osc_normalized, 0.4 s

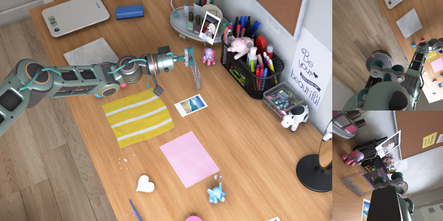R 739 -509 861, 50 -86 6, -10 1 100, 0. L 556 -31 1124, 0 0 -100, 0 -100 0, 40. Camera -65 -769 1707, 55 25 -79, 33 -94 -7

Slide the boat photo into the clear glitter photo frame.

[-0.009, -0.008, -0.022, 0.011, -0.028, -0.013, 1.00, 0.000, 0.000, 0.000, 0.000, 0.000, 0.000, -1.00]
